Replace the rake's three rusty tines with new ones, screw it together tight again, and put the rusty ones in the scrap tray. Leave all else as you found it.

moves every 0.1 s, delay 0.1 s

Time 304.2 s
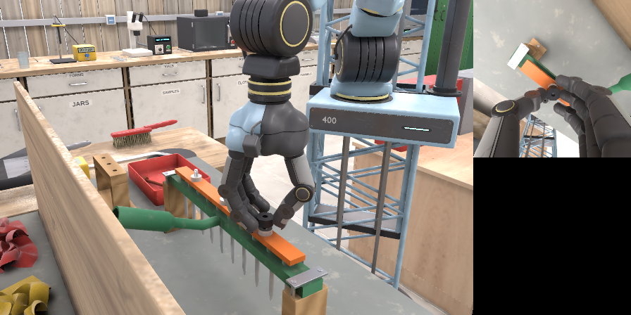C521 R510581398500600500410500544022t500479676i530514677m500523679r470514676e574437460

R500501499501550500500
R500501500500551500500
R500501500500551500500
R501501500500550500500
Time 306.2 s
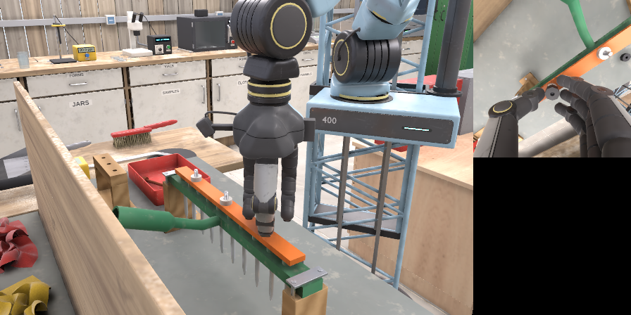C521 R510581397500600501507499600029t500474676i530518677m500526679r470518676e590446449

R500499501500450500500t500495500m500502500r500509502e482489513
R500499500499450500500t500498500
R500500500499450500500m500499499r500503501
R499500500500450500500t500501500
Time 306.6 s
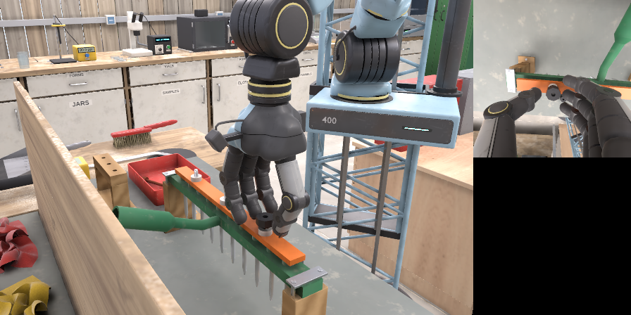C521 R510581397500600500438500578039t500467676i530528678m500530679r470528678e582441455

R500500500500450500500i500501501
R500500500500450500500
R500500501500450500500i500501500
R500499500500450500500
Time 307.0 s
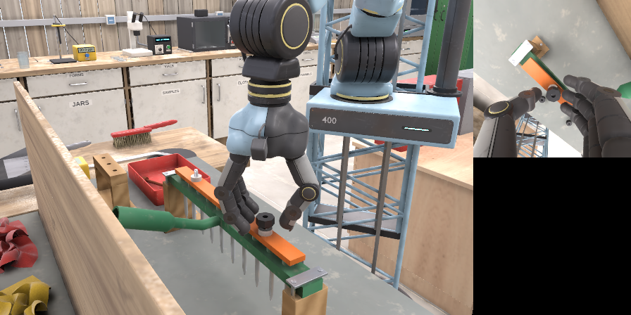C521 R510581397500600500401500517038t500468676i530529678m500529678r470529678e573437460

R500500500500450500500
R500500500500450500500
R499500501500450500500
R500499501500451500500
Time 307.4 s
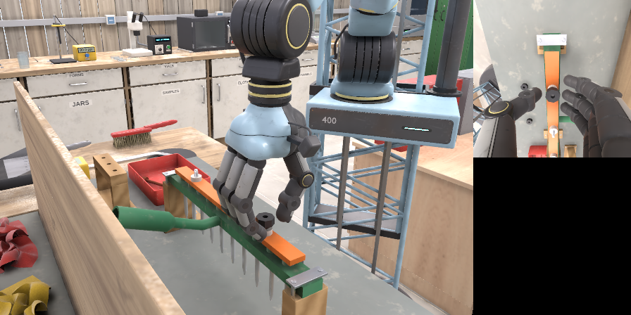C521 R510581397499600500416500446038t500468676i530530678m500529678r470529678e566435464

R500500500500452500500
R500500500500452500500
R499500500500452499500e486499507
R499500500500452499500
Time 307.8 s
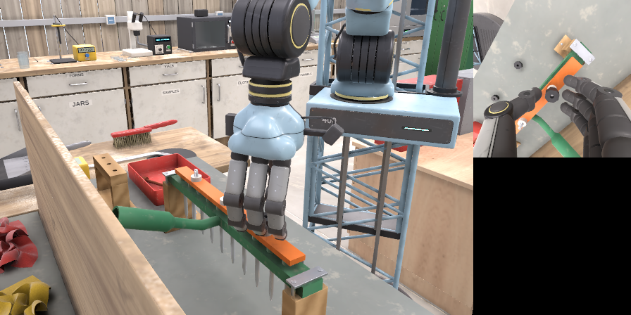C521 R510581397499600500471500404038t500468676i530530678m500529678r470529678e559434468

R500500500500452500500
R500500500500453500500
R500500501500453500500
R499500500500452500500
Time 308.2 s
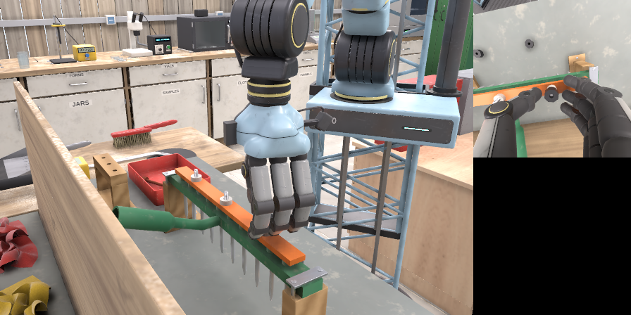C521 R510581397500600500539500408038t500468676i530530678m500529678r470529678e553434472

R500500500500452500500
R500500500500452500500
R500501500500452500500
R500500500500452500500
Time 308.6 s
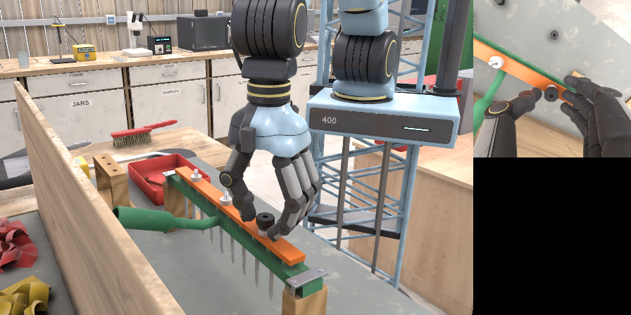C521 R510582397500600500589500455038t500468676i530530678m500529678r470529678e547434475

R500500500500451500500
R500500500500450500500
R500501501500450500500
R500500501500450500500
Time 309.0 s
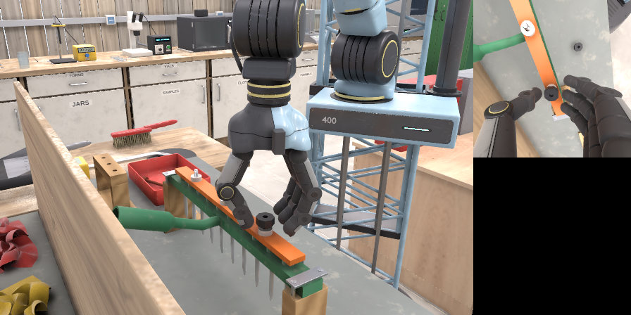C521 R510582397500600500597500525038t500468676i530530678m500529678r470529678e540435478

R500500500500450500500
R499500500500450500500
R499500500500459500500e488503505
R500500500500479500500
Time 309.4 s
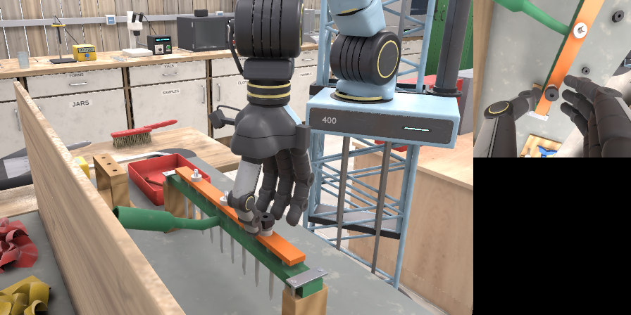C521 R510582397500600500556500583038t500468676i530530678m500529678r470529678e532436482

R501500500500494500500
hold
hold
R500500500500502500500t500504500i500497500m500498500r500497500
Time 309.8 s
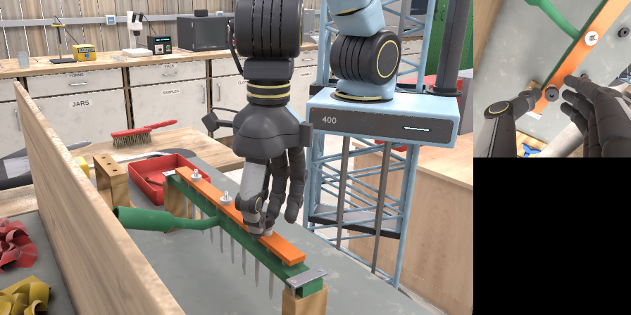C521 R510582398500600500546500589038t500468676i530530678m500529678r470529678e531437483

R501500499500503500500t500507500i500494500m500494500r500494500
R500500500500504500500t500510500i500491500m500491500r500491500
R500500500500504500500t500506500i500489500m500489500r500490500
R500500500500504500500t500506500i500495500m500496500r500495500
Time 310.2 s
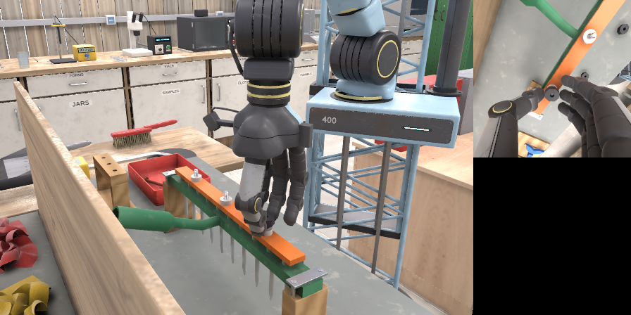C521 R510582397500600500550500587025t500475676i530523678m500523678r470522678e531437482

R500500500500505500500t500500499i500495500m500501500r500496500
R500500500500514500500t500505498i500500499m500497499r500500499
R500500500500524500500t500509497i500498499m500494498r500498499
R500500500500536500500t500513495i500497498m500492497r500497498
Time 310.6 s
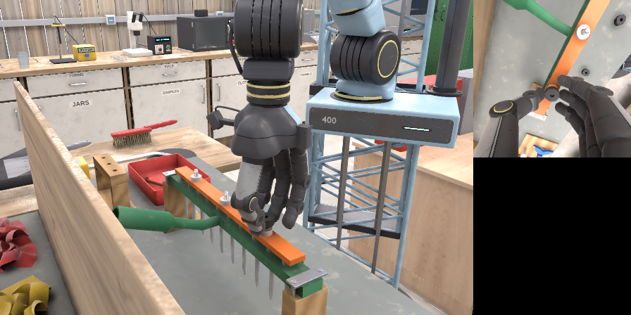C521 R510582397500600500562500578024t500476676i530518677m500523678r470518677e532436482

R501500501500545500500t500512496r500497499
R501500501500550500500m500492498
R501499501500551500500i500499500
R501499501500550500500
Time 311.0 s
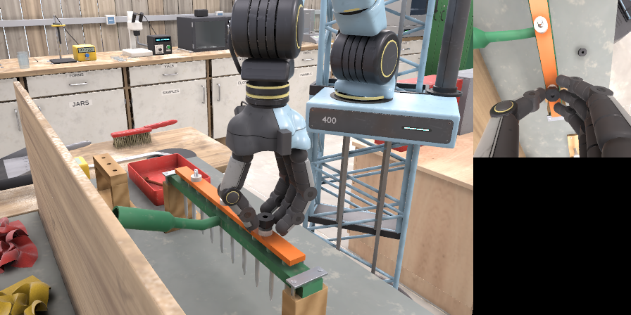C521 R510582397500600500597500524022t500477676i530515676m500523678r470515676e538435479

R502500501500550500500
R502500501500550500500m500491497
R502500500500550500500
R502500500500550500500
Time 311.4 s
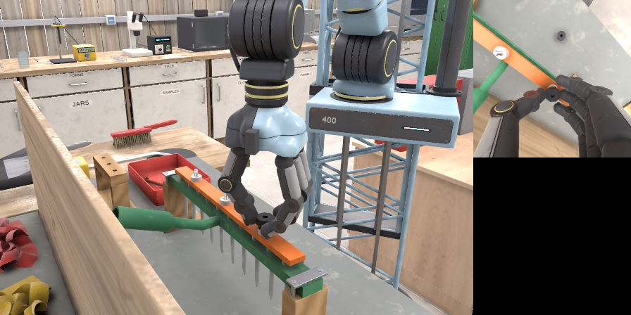C521 R510582397500600500589500454022t500478676i530515676m500523678r470514676e544434476

R502499500500550500500
R502499500500549500500
R502500499500548500500
R503499499500548500500e519500490
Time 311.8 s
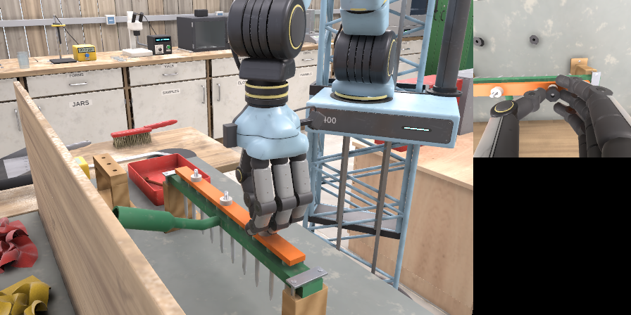C521 R510582398500600500536500407022t500478676i530515676m500523678r470514676e551434472

R502499499500548500500
R502500499500548500500
R502499499500548500500
R502499498500549500500
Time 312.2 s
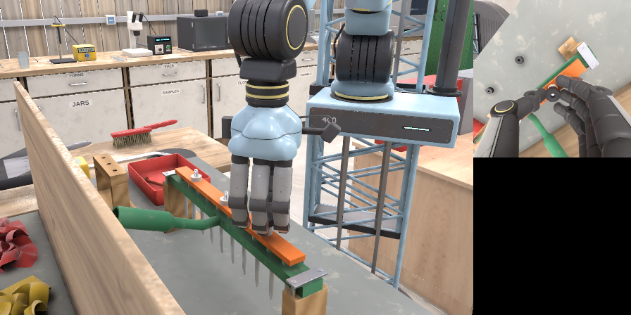C521 R510582398500600500468500405022t500478676i530515676m500523678r470514676e558434469

R502500498500550500500
R501500498500550500500
R501500498500550500500
R501499498500550500500
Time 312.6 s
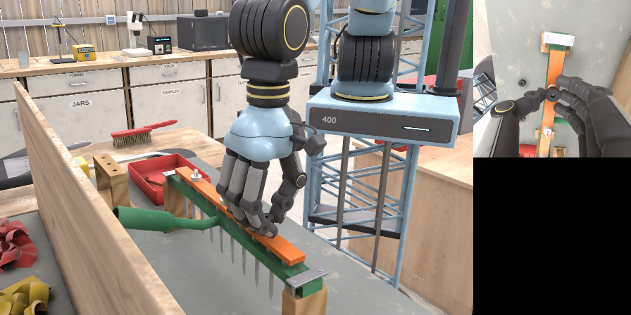C521 R510582398500600500413500450022t500478676i530515676m500523678r470514676e564435465

R501499498500550500500e521505488
R500500499500550500500i500499500m500489497r500499500
R500500499500551500500
R500499499500551500500
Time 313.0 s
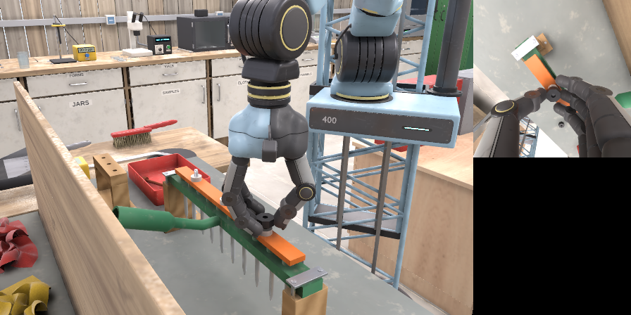C521 R510582398500600500402500521022t500479675i530514676m500524678r470514676e572437460

R500500499500550500500
R500500500500550500500
R500500500500550500500
R500500500500550500500
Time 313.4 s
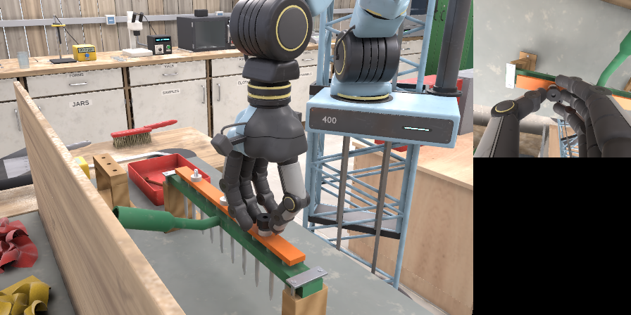C521 R510582397500600500442500581022t500479675i530514676m500524678r470514676e580440455

R500500501500550500500e523513485
R500500501500550500500
R501500501500550500500
R501500501500549500500
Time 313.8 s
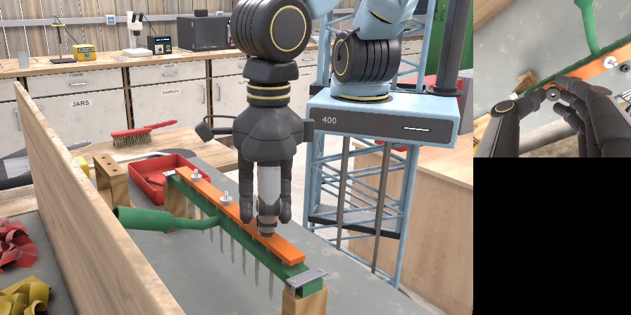C521 R510582397500600500511500599022t500478676i530514676m500524678r470514676e589445449

R501500501500535499500
R501500501500516499500
hold
R502500501
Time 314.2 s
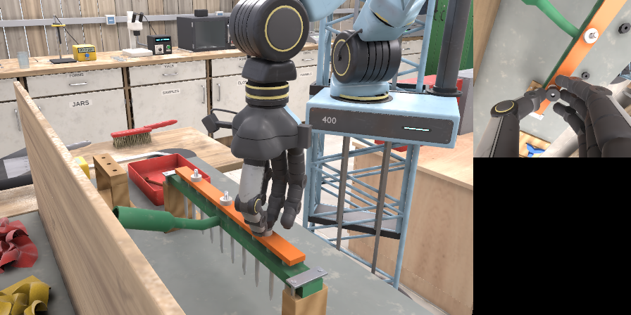C521 R510582397500600500550500587022t500478676i530514676m500523678r470514676e594449445

R500500500500500500500
hold
hold
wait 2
R502500501500498500500t500505498m500494498
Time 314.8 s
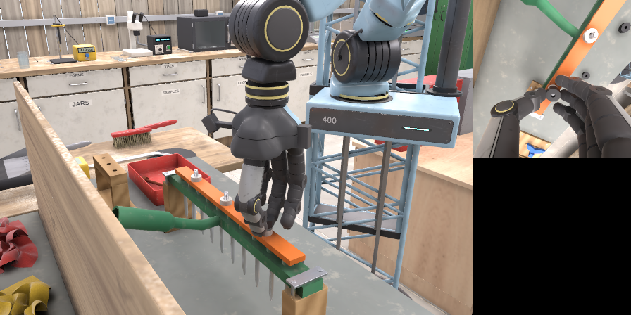C521 R510582397500600500550500587022t500478676i530514676m500523678r470514676e594450445

R502500501500496500500t500501500m500499500
R502500501500496500500t500499500i500501500m500501500r500501500
R502500501500494500500
R501500501500486500500t500500499i500502500m500502500r500502500
